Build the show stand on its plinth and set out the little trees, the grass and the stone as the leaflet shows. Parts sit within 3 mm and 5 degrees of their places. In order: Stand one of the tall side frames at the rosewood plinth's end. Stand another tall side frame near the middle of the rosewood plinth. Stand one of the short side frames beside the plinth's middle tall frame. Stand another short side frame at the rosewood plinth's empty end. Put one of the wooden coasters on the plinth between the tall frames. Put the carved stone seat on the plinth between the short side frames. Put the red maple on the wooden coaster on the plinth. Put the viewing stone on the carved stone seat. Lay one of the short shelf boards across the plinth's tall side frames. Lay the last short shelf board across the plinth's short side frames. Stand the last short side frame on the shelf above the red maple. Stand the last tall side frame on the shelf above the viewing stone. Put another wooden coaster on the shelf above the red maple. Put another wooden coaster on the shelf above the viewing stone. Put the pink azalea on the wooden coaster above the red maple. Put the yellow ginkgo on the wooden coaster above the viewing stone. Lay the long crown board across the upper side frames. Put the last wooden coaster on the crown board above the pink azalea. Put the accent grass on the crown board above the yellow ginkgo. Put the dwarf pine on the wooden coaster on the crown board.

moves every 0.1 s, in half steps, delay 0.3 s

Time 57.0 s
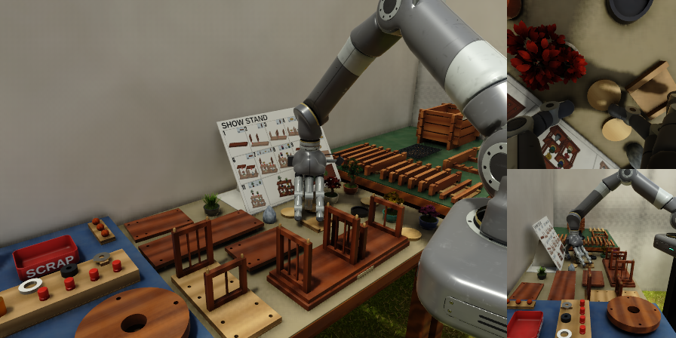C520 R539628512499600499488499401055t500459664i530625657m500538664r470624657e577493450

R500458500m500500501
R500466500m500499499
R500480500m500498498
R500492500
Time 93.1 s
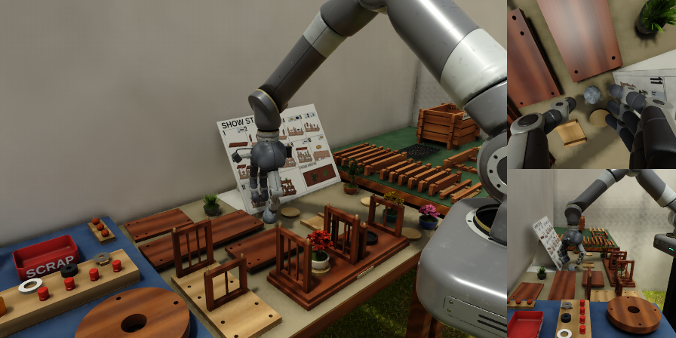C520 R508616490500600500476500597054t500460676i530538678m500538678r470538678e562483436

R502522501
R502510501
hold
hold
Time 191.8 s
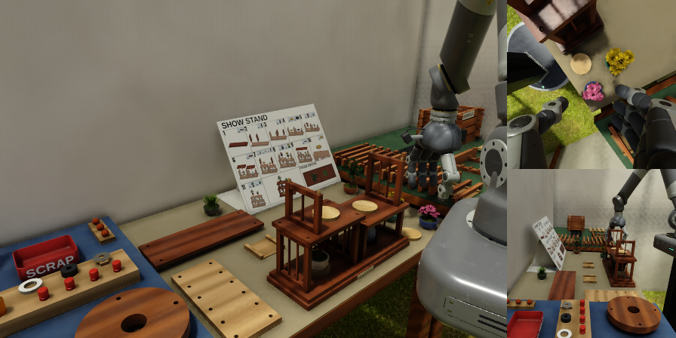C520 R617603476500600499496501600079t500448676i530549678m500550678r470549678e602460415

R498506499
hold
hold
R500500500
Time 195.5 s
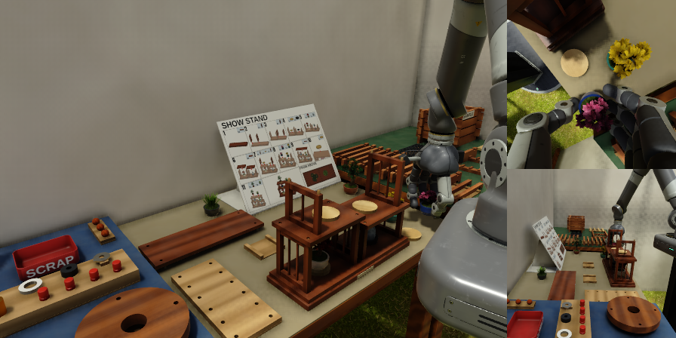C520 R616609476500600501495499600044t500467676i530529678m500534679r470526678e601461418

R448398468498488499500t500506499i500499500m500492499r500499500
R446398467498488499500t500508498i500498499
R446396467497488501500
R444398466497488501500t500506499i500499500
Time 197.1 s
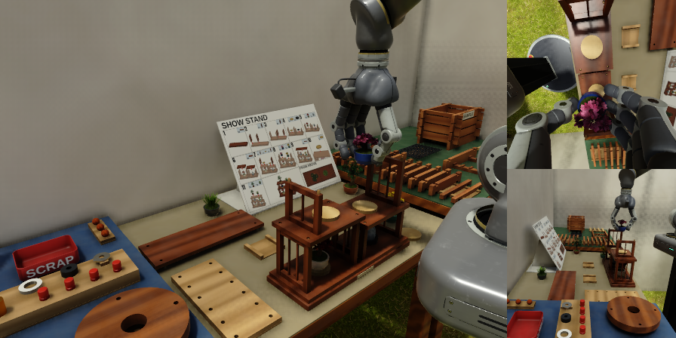C520 R554565437501600501449500586044t500466676i530530678m500533679r470528678e600450363

R448544468497490503500t500504499m500493498
R475546485499494504500t500505499r500499500
R493536496t500506499i500499500m500492499
R498524499
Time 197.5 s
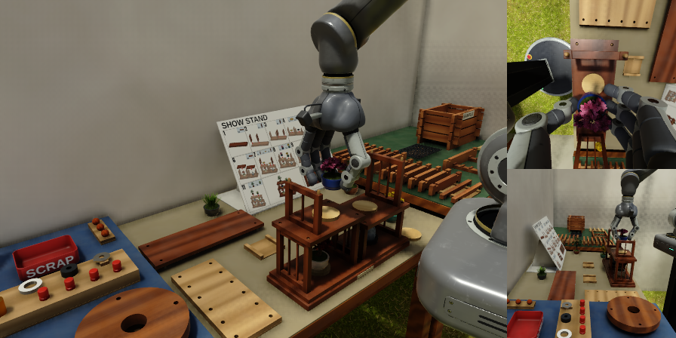C520 R537575427501600500439500579044t500466676i530530678m500533678r470528678e595449371

R500512500
R502508501m500493498
Rt500504499i500501500
R500500500t500503499r500501500
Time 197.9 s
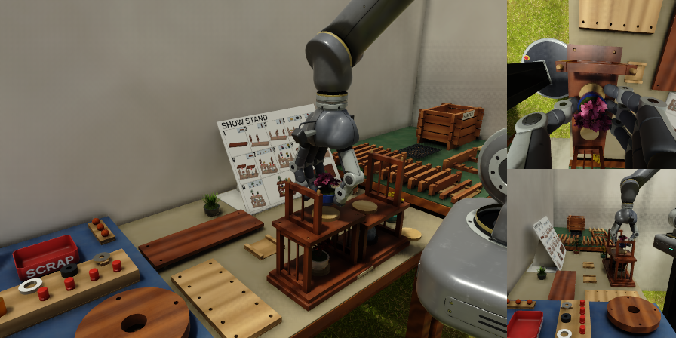C520 R536581426500600500438500579043t500466676i530529678m500533679r470527678e593449374

Rm500494499
hold
R500502500t500505499m500493499
R498510499i500499500m500492498r500499500
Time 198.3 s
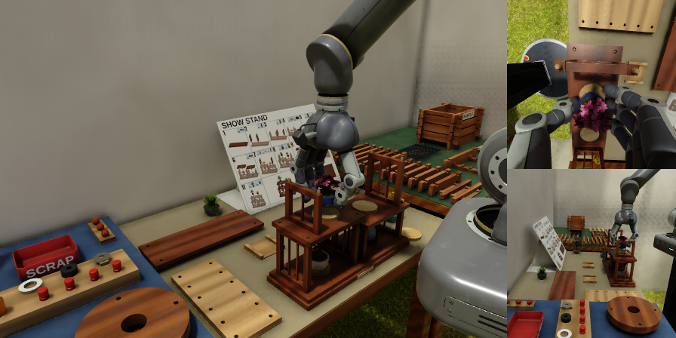C520 R536581427500600500438500579044t500466676i530530678m500533678r470527678e593449374

R498516499501500498500t500506499
R500516500
R500514500t500505499
R500512500
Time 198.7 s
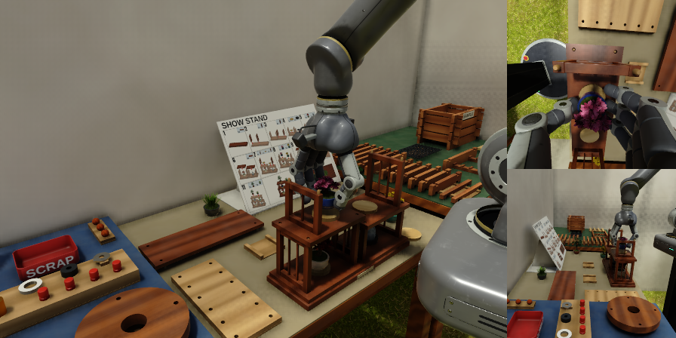C520 R536583427500600500438500579043t500466676i530529678m500533678r470527678e592450376

R500510500t500504499i500501500m500493498r500501500
hold
Rm500494499
hold
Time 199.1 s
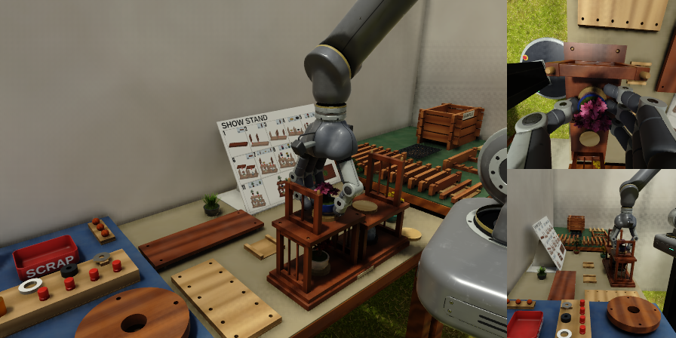C520 R536586427500600500438500579043t500466676i530529678m500533678r470527678e591450378

Rm500492499
Rm500494499
Rt500501500m500498500
Rt500499500i500501500m500501500r500501500
Rt500498500i500502500m500502500r500502500
Rt500496500i500504500m500504500r500504500
Rt500495500i500505500m500504500r500505500
Rt500488500i500513500m500511499r500515500
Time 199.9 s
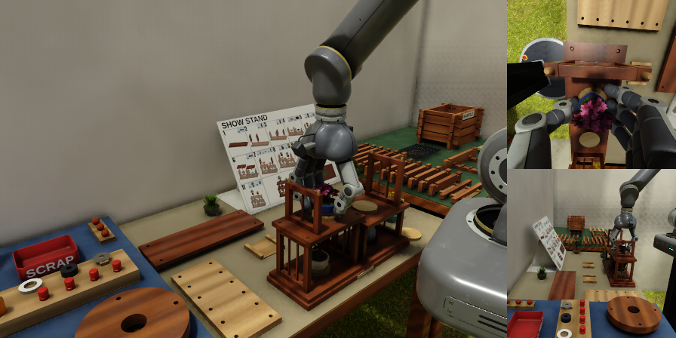C520 R536586426500600501438500579046t500465676i530530678m500534679r470528678e591450378

Rt500482500i500519500m500517499r500521500
Rm500514499
Rr500511500
Rr500505500
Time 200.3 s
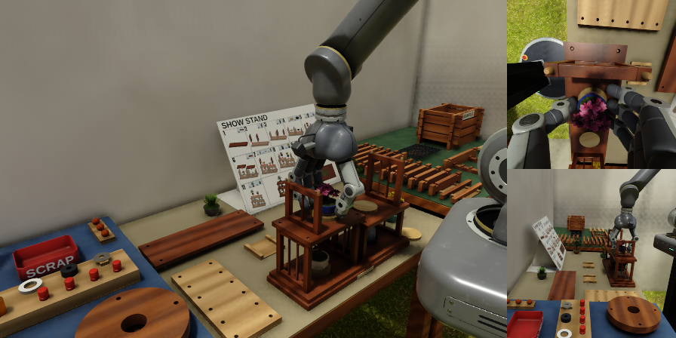C520 R536586426500600501438500579060t500458676i530539678m500541678r470537678e591450378

Ri500502500
hold
hold
R500496500
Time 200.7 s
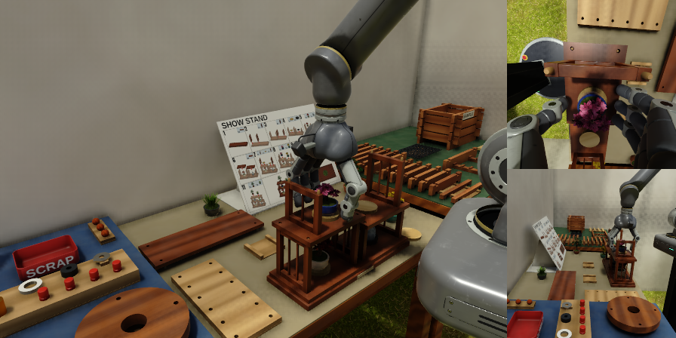C520 R536586426500600501438500579084t500445676i530552678m500553678r470552678e591450378

R500482500
R500462500
R500436500
R504418506
R521416524
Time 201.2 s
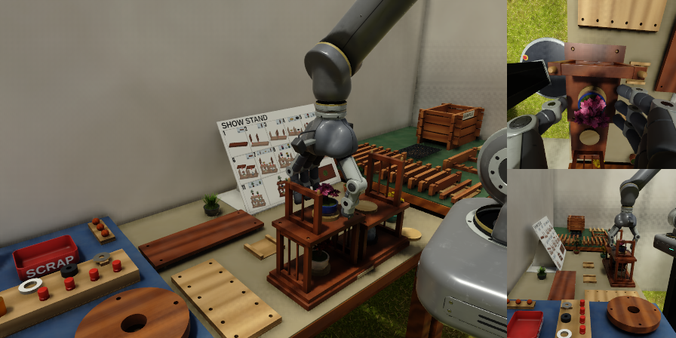C520 R536582426500600501438500579084t500445676i530552678m500553678r470552678e593450375

R544426544e514502465
R566450568
R581472586
R588484591
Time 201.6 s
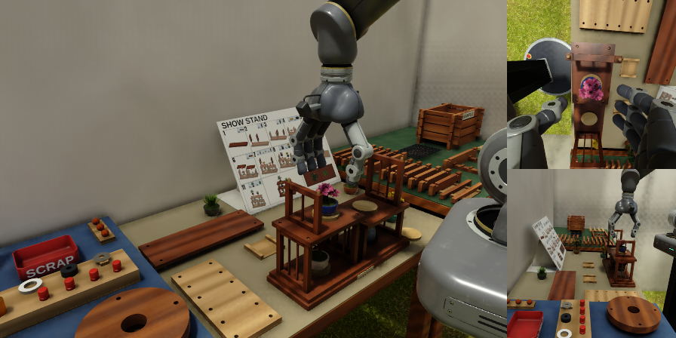C520 R541564431500600501438499579084t500445676i530552678m500553678r470552678e598450364

R590484591
R590486591
R590494591
R588506591
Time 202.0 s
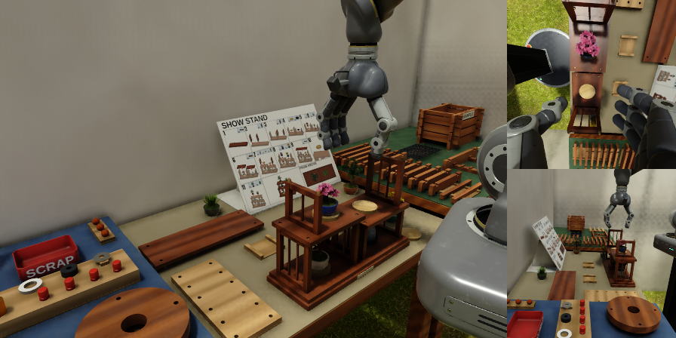C520 R559559450500600500438500579084t500445676i530552678m500553678r470552678e598449369

R585518587
R571554572500500500500
R555590556
R547608549
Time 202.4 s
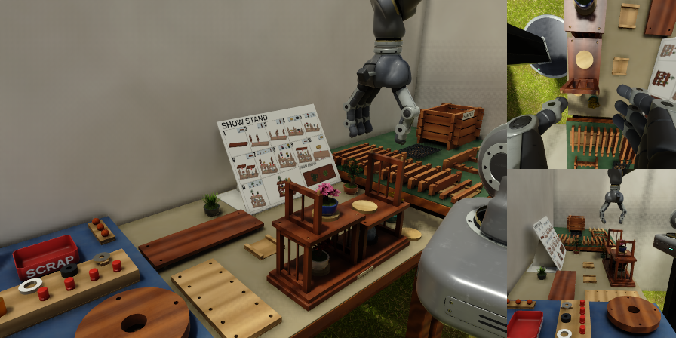C520 R579560470500600500438500579084t500445676i530552678m500553678r470552678e596450382

R544610546
R541604541
R536596537
R525578525
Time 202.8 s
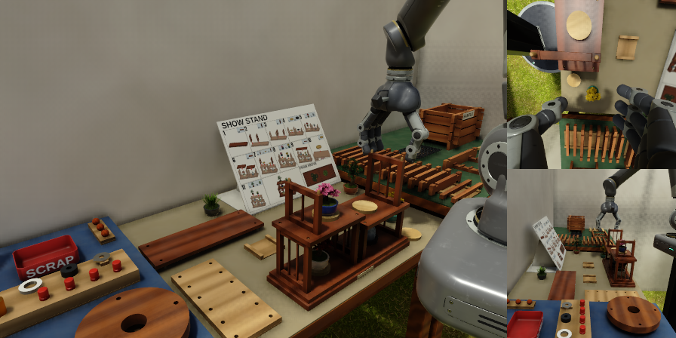C520 R590581482500600499438501578084t500445676i530552678m500553678r470552678e594454403

R514560515e509522543
R504538506
R500522500
R498512499
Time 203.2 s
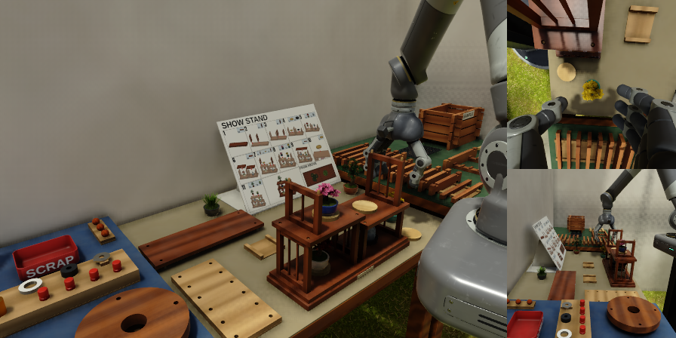C520 R596599488500600499438501579084t500445676i530552678m500553678r470552678e595461417

R498508499
hold
hold
hold
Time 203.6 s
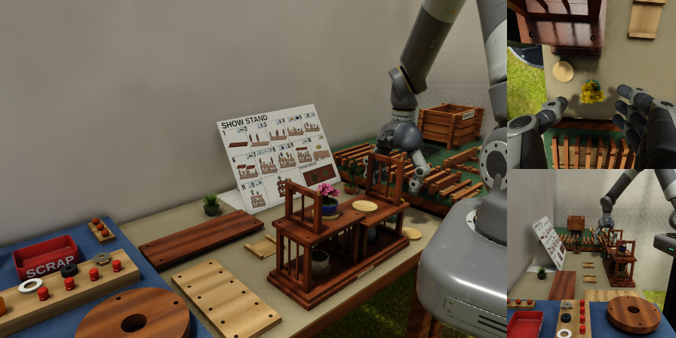C520 R596602488500600500438500578084t500445676i530552678m500553678r470552678e596462420

R498516499t500508500i500491500m500491500r500491500
R498538499t500502500i500499500m500498500r500499500
R498562499t500511499i500494500m500494500r500494500
R500576500t500505500i500495500m500495500r500495500
R501574498t500505500i500495500r500495500
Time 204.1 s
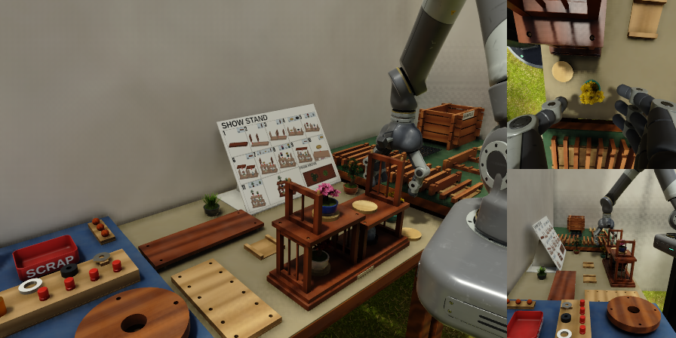C520 R596605488500600500438500579078t500448676i530549678m500549678r470549678e595464422

R500562500503502499500t500504500i500495500m500495500r500495500
R500542500t500505500i500498500m500498500r500498500
R498522499t500514497i500493499m500494499r500493499
R500508500t500503500i500498500m500498500r500498500
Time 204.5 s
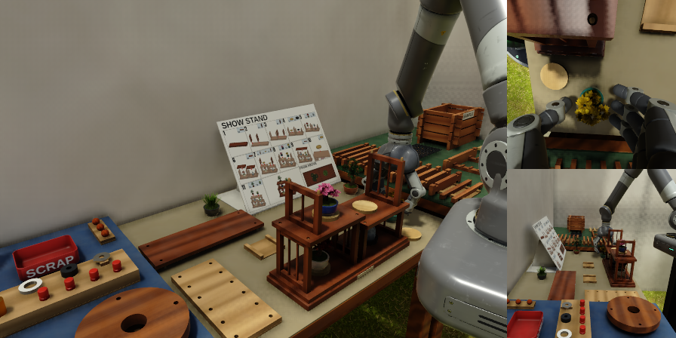C520 R596620488500600499438500579067t500454676i530544678m500544678r470544678e595471433

Rt500498500
hold
hold
Rt500504500i500496500m500496500r500496500
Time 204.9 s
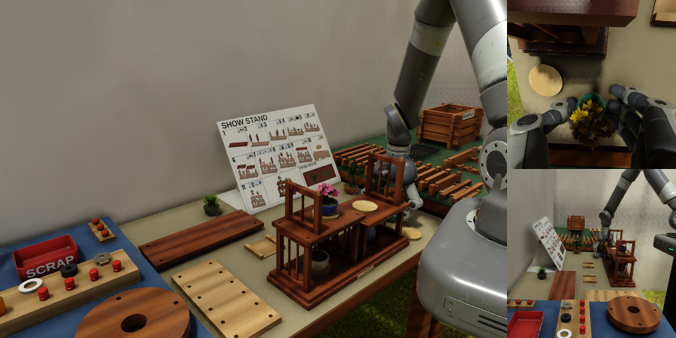C520 R596625488500600500439500579055t500462675i530540678m500540677r470540678e595473434

Rt500510500i500489500m500489500r500489500
Rt500506500i500497500m500497500r500497500
Rt500502500i500498500m500498500r500498500
Rt500504500i500496500m500496500r500496500
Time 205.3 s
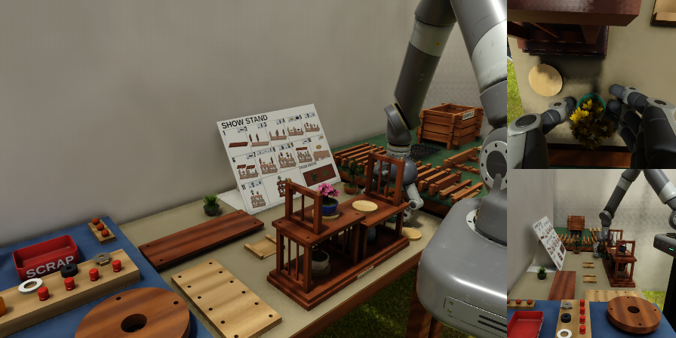C520 R596625488500600500439500579057t500459675i530539678m500539678r470539678e595473434

Rt500509498i500494499r500494499
Rt500518495i500490498m500490498r500490498
Rt500523493i500489497m500488497r500489497
Rt500517495i500493498r500493498
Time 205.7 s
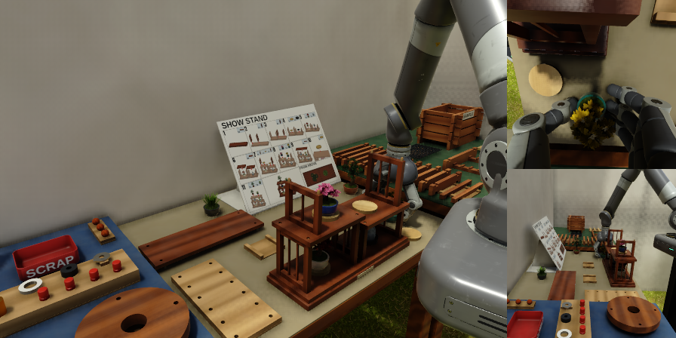C520 R596625488500600500439500579046t500464676i530533678m500534678r470533678e595473434

R500498500t500512497i500495499m500485497r500495499
R500494500t500507499i500500501m500485498r500499501
R500484500t500504500i500502501m500487498r500501501
R499470497t500502500i500504501m500489498r500503501
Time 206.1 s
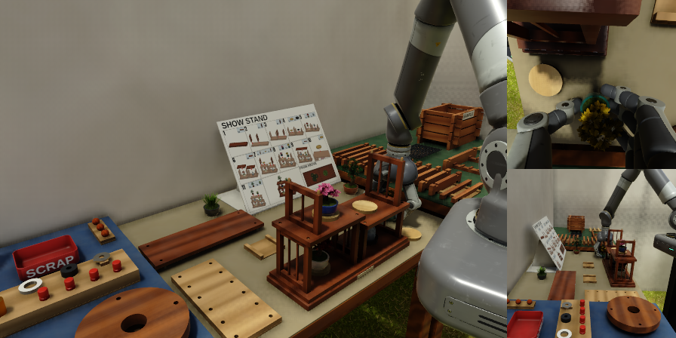C520 R596625488500600500439500579042t500472674i530523675m500538678r470523676e595473434

R499450497t500501500i500504501m500490498r500504501
R497430495t500499500i500504501m500491498r500504501
R492408491i500503501m500492499r500503501
R488392485t500499500i500503501m500493499r500503501
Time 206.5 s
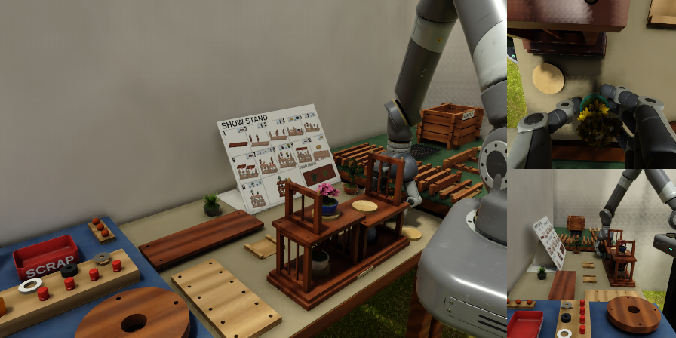C520 R596620488500600500439500579043t500470675i530524676m500537679r470524677e595469430

R484386480t500501500
R479384474t500503499i500501500m500493498r500501500
R477384469t500505499i500499500r500499500
R473386466
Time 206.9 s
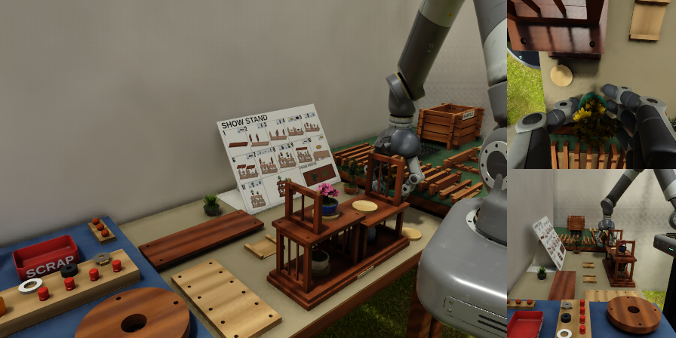C520 R594599485500600501439499579044t500466676i530528678m500534679r470528678e594459412

R472388465t500506499
R470392465m500493499
R456414449
R441444430t500504499m500494499
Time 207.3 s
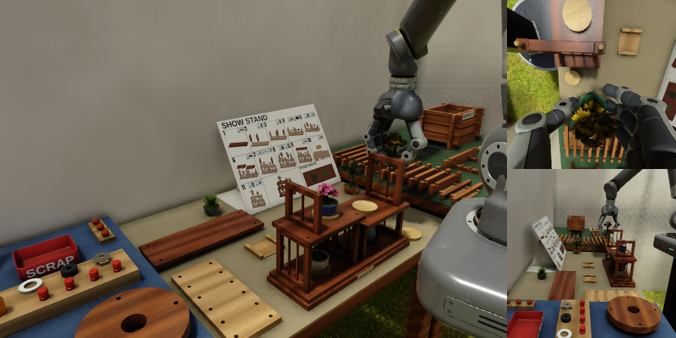C520 R588574478500600502439499579044t500466676i530528678m500533678r470528678e595452392

R431476416496498501500t500503499
R429504411i500501500m500494499r500501500
R438542422t500502500
R452576442
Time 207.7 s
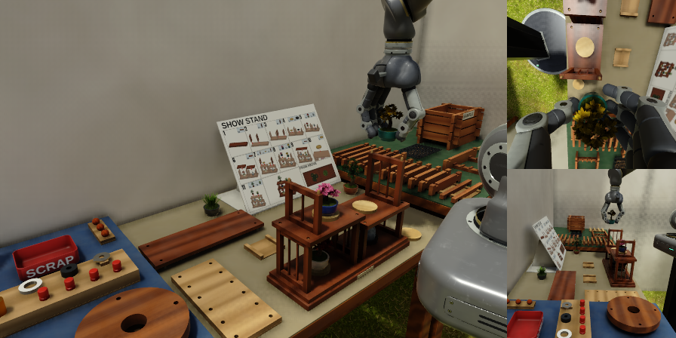C520 R578557466500600501439499579044t500467676i530527678m500534678r470528678e598449374

R470596465m500493499
R482598479t500504499m500494499
R491582489
R496562494m500495499
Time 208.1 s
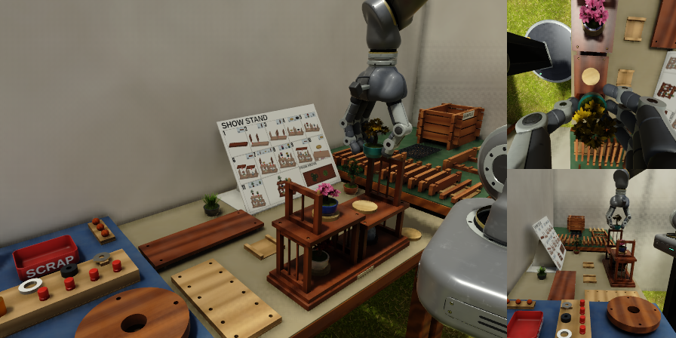C520 R565569450500600500438500579044t500466676i530528678m500534678r470528678e597449373

R499540497
R500522500502500501500
R502512501
R500506500
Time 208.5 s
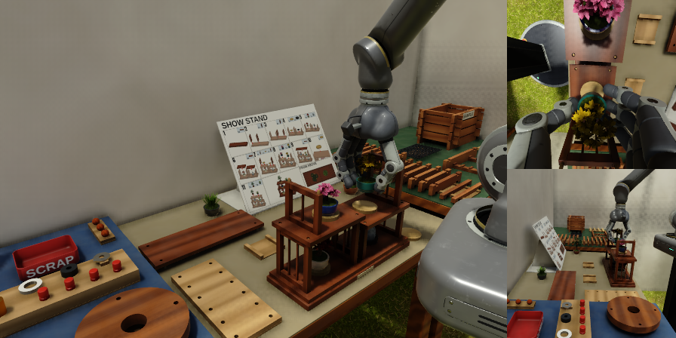C520 R564586448500600499438501579044t500466676i530528678m500533679r470528678e593450382

R500502500
hold
hold
hold
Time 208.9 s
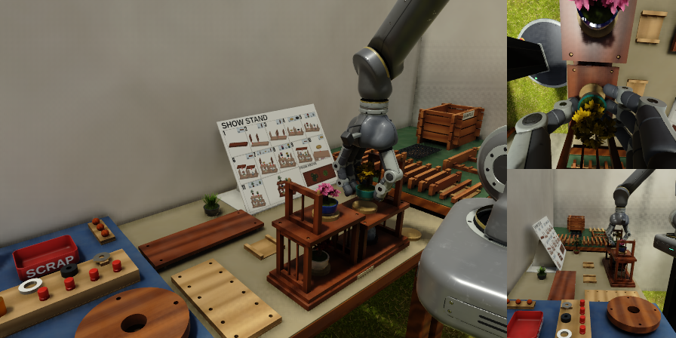C520 R564588448500600500438500579044t500466676i530528678m500533679r470529678e593450384

R500510500
R500520500
R500520500
R500514500
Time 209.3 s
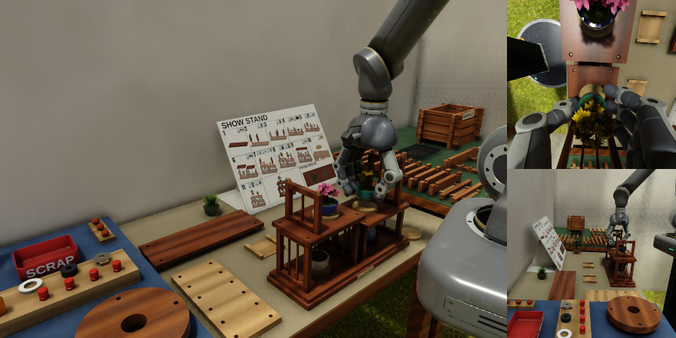C520 R564589448500600500438500579044t500466676i530528678m500533679r470529678e593450384

R501512498
R500510500
R500506500
hold
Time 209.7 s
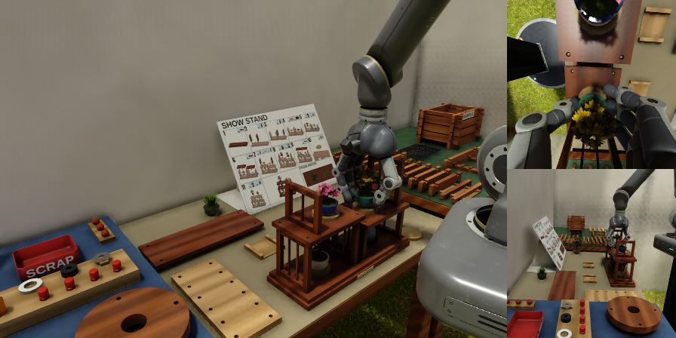C520 R564593448500600500438500579044t500466676i530528678m500533679r470528678e592451387

hold
Rt500502500m500497500
Rt500499500m500499500
Rt500498500i500502500m500501500r500502500
Rt500497500i500503500m500503500r500503500
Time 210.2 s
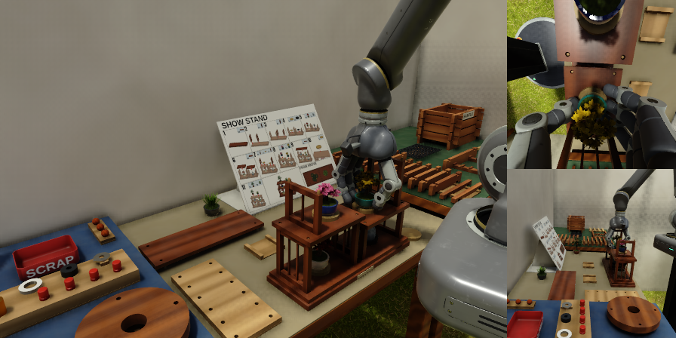C520 R564593448500600500438500579045t500466676i530528678m500534679r470529678e591451388

Rt500496500i500505500m500504500r500505500
Rt500492500i500510500m500508500r500510500
Rt500485500i500517500m500514499r500517500
Rt500478500i500523500m500521499r500523500
Rt500474499i500527500m500525499r500527500
Rt500476499i500525500m500524500r500525500
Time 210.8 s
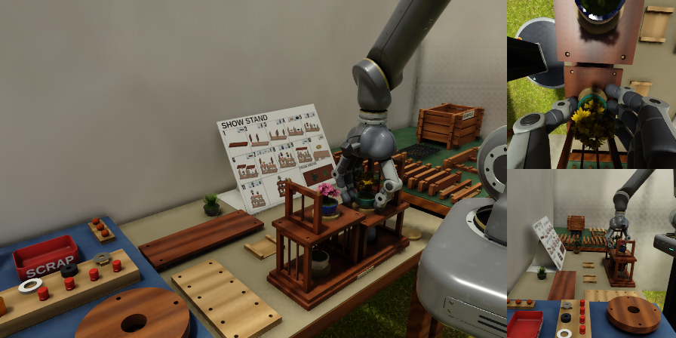C520 R564593448500600500438500579056t500460676i530536678m500540679r470536678e591451388

Rt500482500i500517500m500515500
Rt500489500
hold
Rt500498500
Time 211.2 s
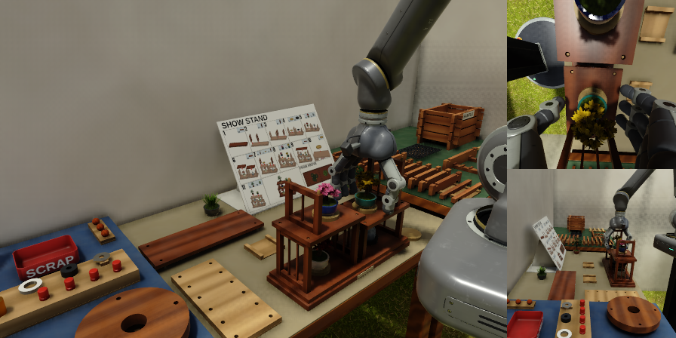C520 R564593448500600500438500579110t500434676i530566678m500567678r470566679e591451388

Rr500501500
hold
hold
hold
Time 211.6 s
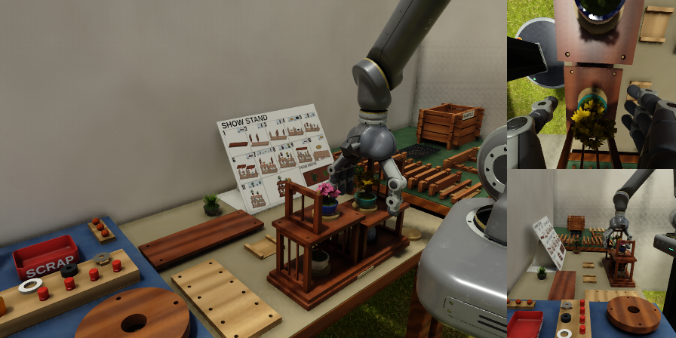C520 R564593448500600500438500579120t500427676i530570678m500571678r470570678e591451388

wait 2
R500490500
R500474500
R500454500
R498432499
R489412501
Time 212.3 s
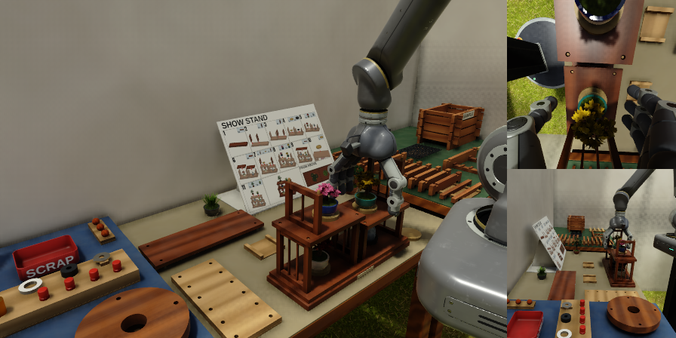C520 R564592448500600500438500579121t500427676i530570678m500571678r470571678e592451386

R476398502
R449408508
R414440511
R390468514
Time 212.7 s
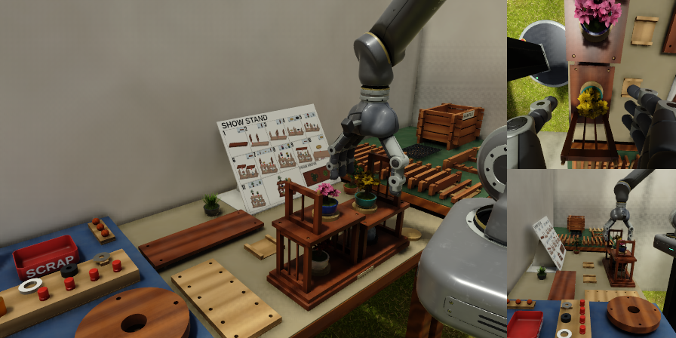C520 R562575448500600501438499579121t500427676i530571678m500571678r470571678e597449373

R381482515
R379488514
R379496514
R384512514e453518571
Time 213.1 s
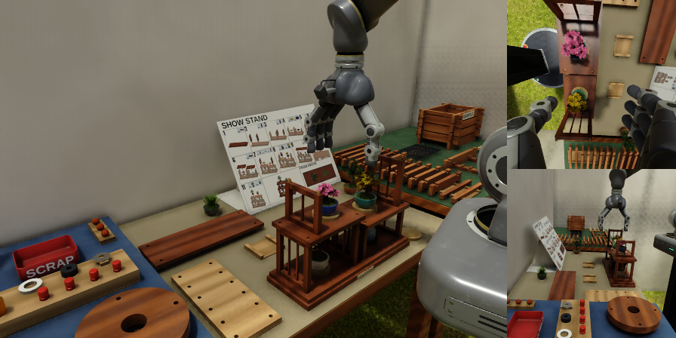C520 R543563451500600500438500579121t500427676i530571678m500571678r470571678e592450380

R391534512501502503500
R399554513501502503500
R403568512
R405576513
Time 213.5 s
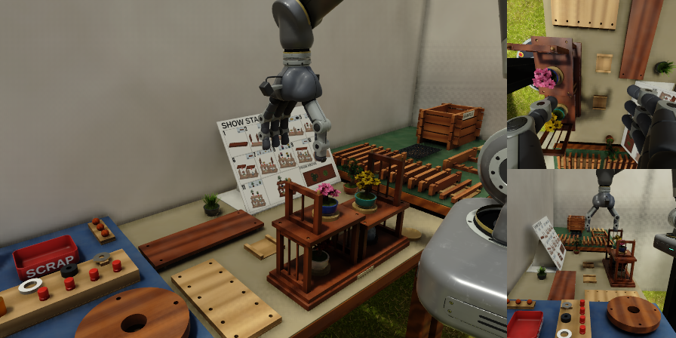C520 R517564454501600500439501579121t500427676i530571678m500571678r470571678e581454396

R408578511
R408576509
R408576509
R408578511
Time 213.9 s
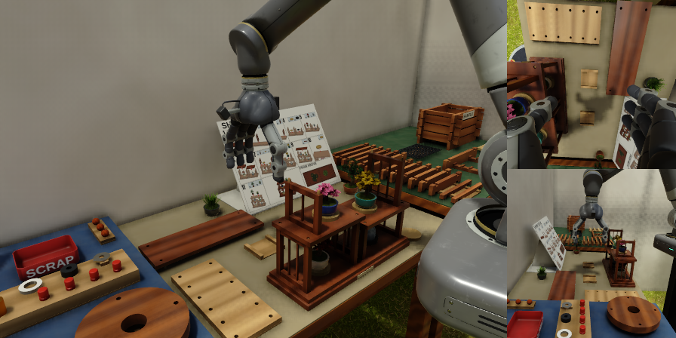C520 R495579456501600499439501579121t500427676i530571678m500571678r470571678e565464410

R407578513
R411574513501500503500
R421566509
R441558508
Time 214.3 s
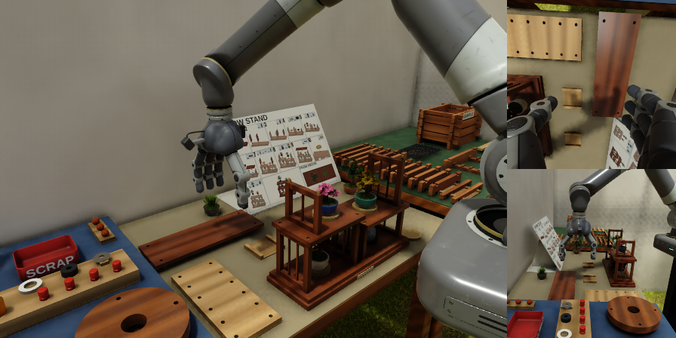C520 R475596458501600499439501579121t500427676i530571678m500571678r470571678e547479420

R464550507
R484538505
R497524503
R500514500
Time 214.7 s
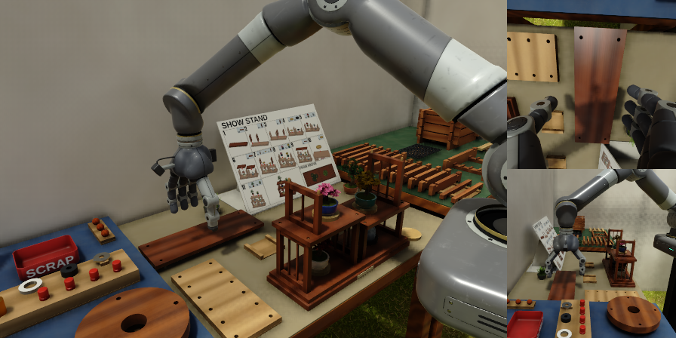C520 R459610460501600499439501579121t500427676i530571678m500571678r470571678e536493423

R500508500
hold
hold
R502500501
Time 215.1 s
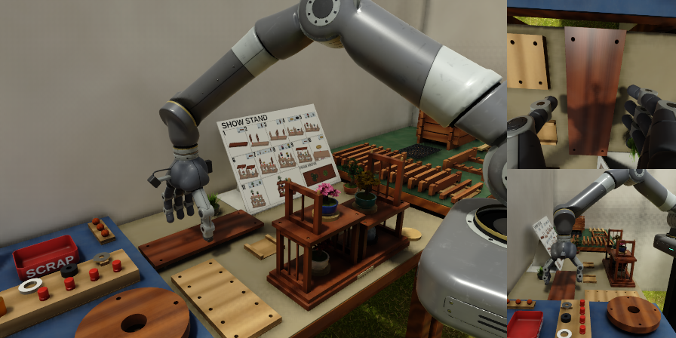C520 R458615460500600500439500579121t500427676i530571678m500571678r470571678e535495424

hold
hold
R500514500500502500500
R499528497
R499540497
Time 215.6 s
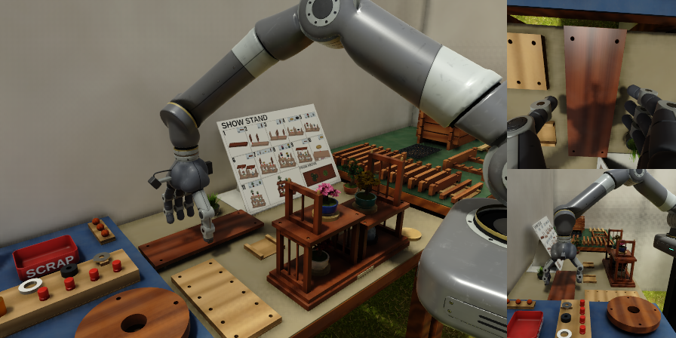C520 R458615461500600500439500579121t500427676i530571678m500571678r470571678e535495424

R498540499
R500530500
R500518500
R500506500
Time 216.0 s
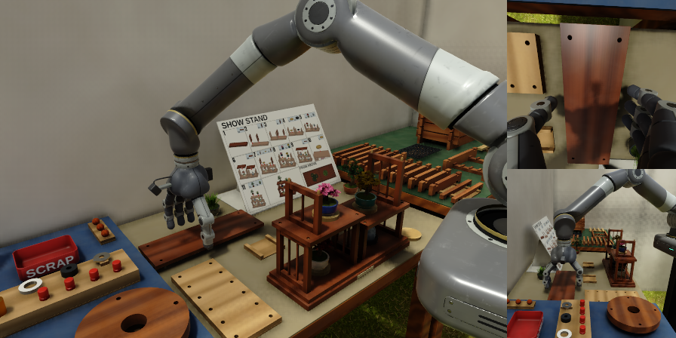C520 R458622460500600500440500580121t500427676i530571678m500571678r470571678e533499425

hold
hold
Rt500509500i500492500m500492500r500492500
Rt500512500i500488500m500489500r500489500
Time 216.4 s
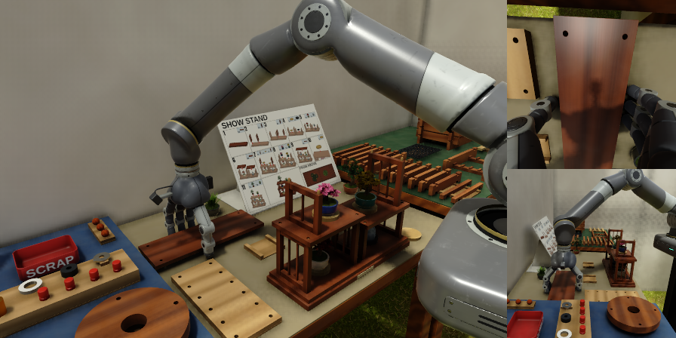C520 R458625460500600500440500580121t500427676i530571678m500571678r470571678e532501425

Ri500488500m500489500r500489500
Rt500507500i500499500m500489500r500498500
R500500500t500504501i500497500m500497500r500497500
Rt500515501i500492501m500493501r500492501
Rt500525500i500486500m500488500r500487500
hold
